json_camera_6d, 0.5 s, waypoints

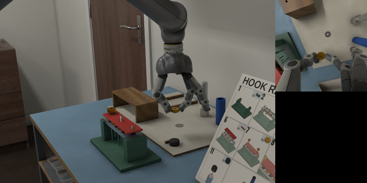R 120 45 1250, 6 95 31, 99 -10 11, 22, tips 0 -24 176, 30 99 175, 0 21 178, -30 95 176. Base. Camera 540, -5 -95 -31
{"arm": {"position": [0.120, 0.045, 1.250], "rotation": [-0.135, -0.297, 0.945, 0.989, -0.095, 0.112], "gripper": 0.022, "thumb": [0.000, -0.024, 0.176], "index": [0.030, 0.099, 0.175], "middle": [0.000, 0.021, 0.178], "ring": [-0.030, 0.095, 0.176]}, "base": [0.000, 0.000, 0.000]}

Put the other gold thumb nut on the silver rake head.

{"arm": {"position": [0.070, 0.039, 1.189], "rotation": [-0.787, -0.145, 0.600, 0.615, -0.269, 0.742], "gripper": 0.007, "thumb": [0.000, -0.018, 0.174], "index": [0.030, 0.099, 0.175], "middle": [0.000, 0.013, 0.176], "ring": [-0.030, 0.094, 0.176]}, "base": [0.000, 0.000, 0.000]}
